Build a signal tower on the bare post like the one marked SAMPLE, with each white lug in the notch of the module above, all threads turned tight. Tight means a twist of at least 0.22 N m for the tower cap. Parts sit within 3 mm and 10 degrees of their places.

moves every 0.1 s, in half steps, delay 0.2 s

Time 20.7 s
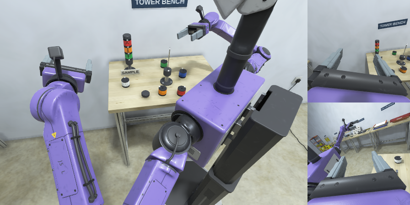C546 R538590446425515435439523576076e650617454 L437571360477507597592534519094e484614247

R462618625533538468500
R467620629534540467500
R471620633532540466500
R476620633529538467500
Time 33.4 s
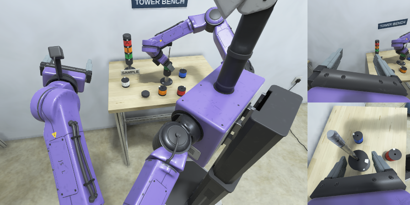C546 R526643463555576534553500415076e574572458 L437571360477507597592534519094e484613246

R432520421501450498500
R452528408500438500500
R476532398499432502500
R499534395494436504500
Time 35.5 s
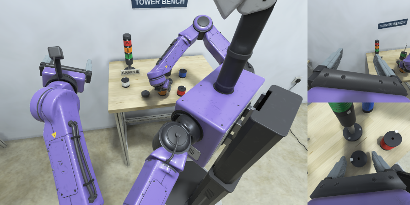C546 R518664435522580556593500464076e560581455 L436571360477507597592534519094e484613246

R501518507
hold
hold
hold
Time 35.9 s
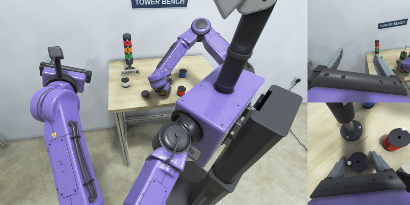C546 R518668437522580556593500464076e560583456 L436571360477507597592534519094e484613246

hold
R500500500500500500460
R500500500500500500460
R500500500500500500460
hold
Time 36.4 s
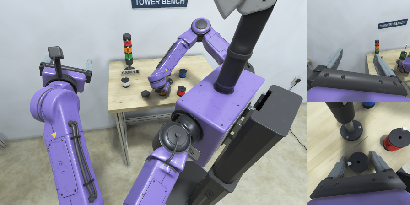C546 R518669437522580556593500464058e560584456 L436571360477507597592534519094e484613246

R500494500502494501500
R497482501500488500500
R491456505500474500500
R483426510500462500500
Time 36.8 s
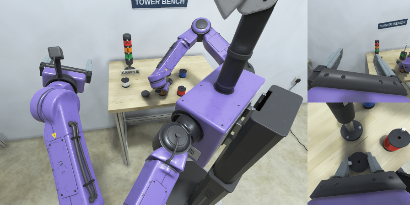C546 R518668437521580557594500466050e560583456 L436571360477507597592534519094e484614246

R473396523500450500500
R464374539500440500500
R454358557500434500500
R451354568502430501500
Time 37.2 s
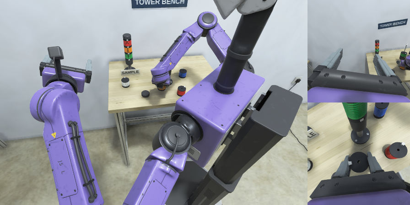C546 R515656439509580559599500486050e565576456 L436571360477507597592534519094e484613247

R454354576502428501500
R460358579502424501500
R470364576502422501500
R483376571502420501500
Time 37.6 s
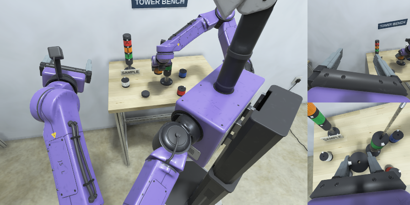C546 R508634449486581558597500524050e582567458 L436571360477507597592534519094e484614246

R496390561502420501500
R509404550502420501500
R520418539502420501500
R529430528502420501500
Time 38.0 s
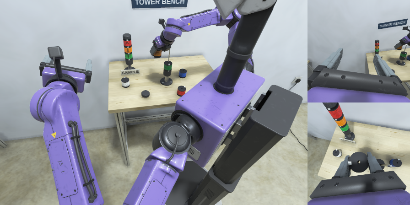C546 R505615460463580546578500562050e602568462 L436571360477507597592534519094e484614246

R538444518500420500500
R546458509500420500500
R552470500499420502500
R555484493499420502500
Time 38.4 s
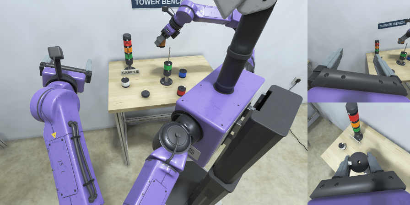C546 R509604464447580527544500590050e618577464 L436571360477507597592534519094e484614246

R553494488500424500500
R547506487500430500500
R536512487500442500500
R524514491500456500500
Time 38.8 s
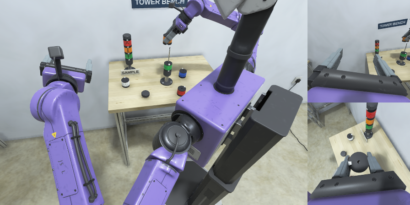C546 R518601463440580502503500600050e629586465 L437571360477507597592534519094e484614247

R514510493500472500500
R506506496
hold
hold
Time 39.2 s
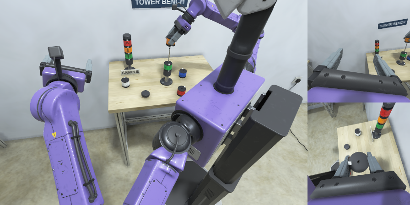C546 R522603462441580488480500598050e632590464 L436571360477507597592534519094e484613247

hold
R498508499
R498516499
R498520499
R500518500
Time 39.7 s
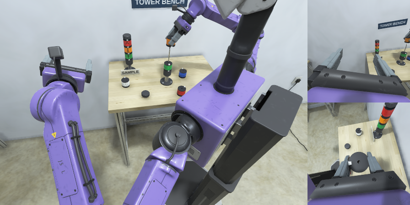C546 R522604462441580487478500598050e632591464 L436571360477507597592534519094e484613246

R500516500
R500516500
R500516500
R500516500
